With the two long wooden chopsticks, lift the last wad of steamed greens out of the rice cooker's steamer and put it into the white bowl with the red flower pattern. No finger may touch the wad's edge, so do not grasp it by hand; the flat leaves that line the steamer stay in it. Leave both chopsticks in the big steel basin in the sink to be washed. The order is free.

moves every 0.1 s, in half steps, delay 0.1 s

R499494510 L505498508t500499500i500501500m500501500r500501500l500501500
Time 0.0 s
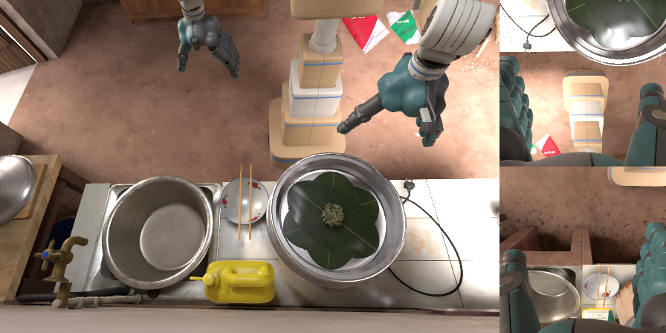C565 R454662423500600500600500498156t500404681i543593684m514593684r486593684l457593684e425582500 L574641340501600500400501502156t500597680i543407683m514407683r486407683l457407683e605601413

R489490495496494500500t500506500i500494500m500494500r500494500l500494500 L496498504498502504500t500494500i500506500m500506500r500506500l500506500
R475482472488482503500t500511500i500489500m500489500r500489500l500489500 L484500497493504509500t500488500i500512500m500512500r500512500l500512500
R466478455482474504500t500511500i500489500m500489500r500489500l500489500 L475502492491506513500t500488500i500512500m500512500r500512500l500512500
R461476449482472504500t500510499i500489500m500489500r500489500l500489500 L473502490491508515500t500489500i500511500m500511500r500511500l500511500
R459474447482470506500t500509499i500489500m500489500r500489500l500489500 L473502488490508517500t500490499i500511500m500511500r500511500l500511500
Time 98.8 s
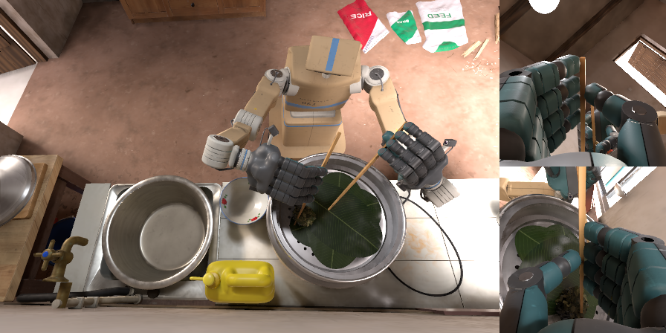C565 R530670317593526474497434425001t500484680i543511683m514511683r486511683l457511683e484707394 L583654336430435531476561575002t500515680i543487683m514487683r486487683l457487683e640745382

hold
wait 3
R503496508
hold
hold
hold
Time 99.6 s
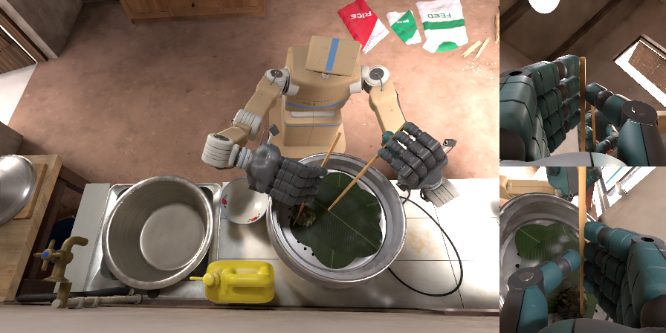C565 R529670317593526474497434425001t500484680i543511683m514511683r486511683l457511683e484708394 L583654336430435531476561575002t500515680i543487683m514487683r486487683l457487683e640745382

R483494508503498490500 L506502503498500500500
R465490511507498483500 L512506505496498498500
R466494525505494488500 L514510505494496497500
R487498537501490494500 L518510504492496497500
R503498536502492496500 L522512502490496497500
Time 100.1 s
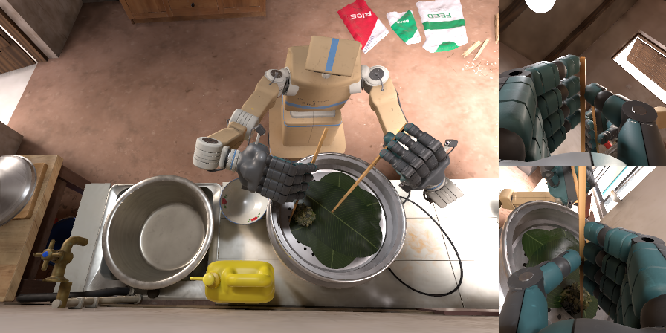C565 R523668321596518479495437423001t500484680i543511683m514511683r486511683l457511683e479710395 L586656337428438532476565572002t500515680i543487683m514487683r486487683l457487683e642745382

R515498529502496496500 L522514502490496497500
R520498516 L520514504490494497500
R520498504 L518512504492494497500
R526498498500496502500 L518512502491496495500
R532498495501496506500 L518514502489496495500
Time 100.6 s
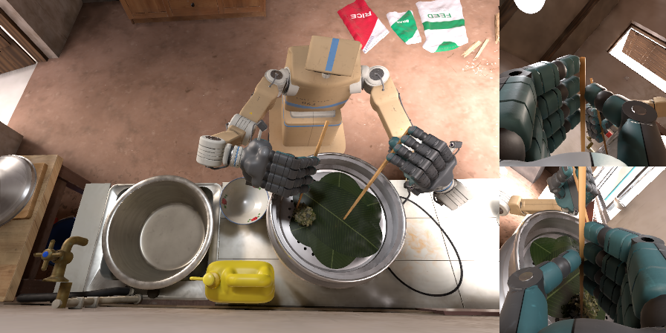C565 R528669323597518481496437422001t500484680i543511683m514511683r486511683l457511683e480713394 L591661336425444534476572565002t500515680i543487683m514487683r486487683l457487683e646743383

R536500497501498510500 L520512502489494495500
R540502498499500510500 L518512504491494495500
R540502498497500510500 L516512505491494495500
R540504498495500512500 L514514501491496495500
R538504501495500512500 L514508503494496497500
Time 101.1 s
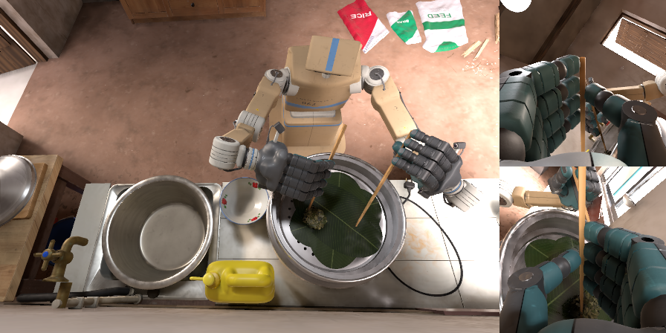C565 R538670321595527482504436423001t500484680i543511683m514511683r486511683l457511683e488707393 L595666335420450535476578557002t500515680i543487683m514487683r486487683l457487683e649741383

R536504501497500512500 L509504505496496496500
R522502502 L504502504
R509500507498500502500 L500498504498500500500
hold
hold
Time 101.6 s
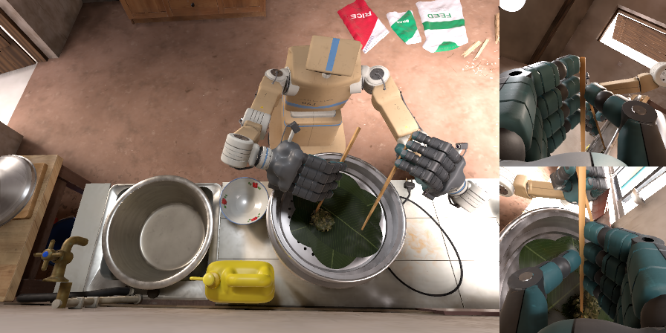C565 R543671320593532482508435424001t500484680i543511683m514511683r486511683l457511683e492705393 L597667335419452534476580555002t500515680i543487683m514487683r486487683l457487683e650741384

hold
R501500512498500502500
R502504518495500507500
R511506513495498509500
R523508506495494511500
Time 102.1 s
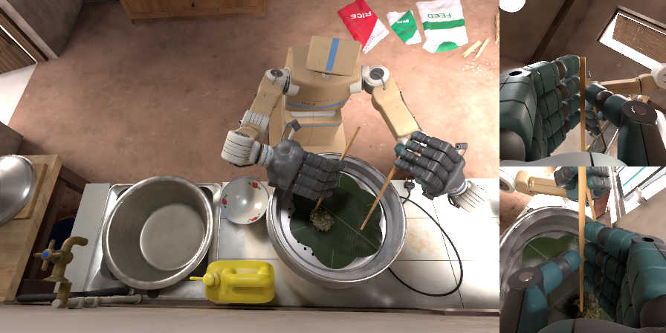C565 R543672322592536481511434426001t500484680i543511683m514511683r486511683l457511683e492706392 L596667335419452535476580555002t500515680i543487683m514487683r486487683l457487683e650741384

R533512507491492515500 L502498504
R535516509488492519500 L502500500502500502500
R531518507486492517500 L502502496504500504500
R527518508485490513500 L501502494504500504500
R522518504487490509500 L501502492504500504500
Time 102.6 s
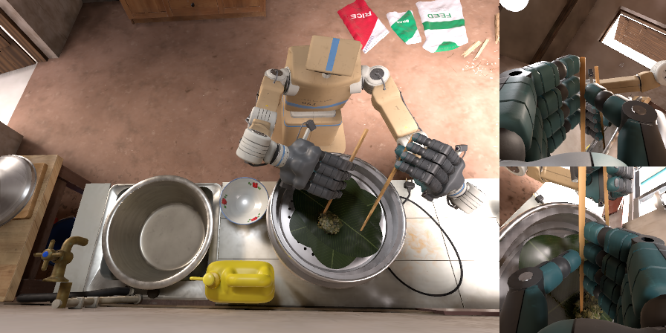C565 R552677322587547484527429435001t500484680i543511683m514511683r486511683l457511683e499702393 L597668333420450533475578557002t500515680i543487683m514487683r486487683l457487683e649741384

R522514502486492505500 L501504490505502506500
R524512500488494503500 L503506486507502505500
R524510498492496503500 L503508484507500505500
R526506500494498503500 L503508486507500507500
R526504502494500503500 L503508484507502507500
